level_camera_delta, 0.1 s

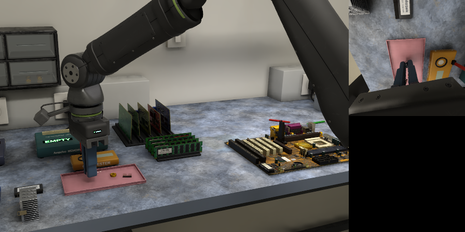R -182 374 785, 1 100 0, -54 0 84, 9. Camera 404, 0 30 95, 100 -1 0

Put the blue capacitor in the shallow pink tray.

R497512499500500501491
